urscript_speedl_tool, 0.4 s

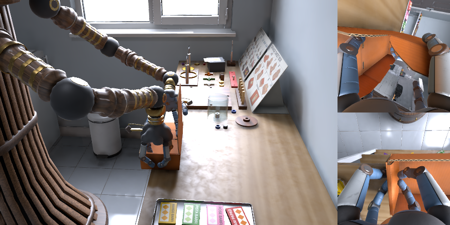R -68 768 1066, -1 100 -6, 78 5 63, 29, tips 0 -24 173, 23 4 173, 5 24 173, -21 -2 172. L -38 694 1282, -11 33 -94, 83 -49 -27, 195, tips 0 110 179, 110 0 179, 0 -110 179, -110 0 179. Base. Camera 799, -1 45 89, 100 3 0

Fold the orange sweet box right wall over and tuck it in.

speedl(in_tool([0.003, 0.001, 0.001, 0.06, -0.08, 0.00]), a=5) # right
rq_move(255) # right
set_thumb([0.000, 0.016, -0.004]) # right
set_index([-0.014, 0.000, -0.006]) # right
set_middle([0.001, -0.017, -0.004]) # right
set_ring([0.016, 0.000, -0.008]) # right
speedl(in_tool([0.001, 0.000, -0.001, 0.00, 0.00, 0.00]), a=5) # left
rq_move(0) # left
set_thumb([0.000, 0.000, 0.000]) # left
set_index([0.000, 0.000, 0.000]) # left
set_middle([0.000, 0.003, 0.001]) # left
set_ring([0.000, 0.000, 0.000]) # left
set_base([0.000, 0.000, -0.003])
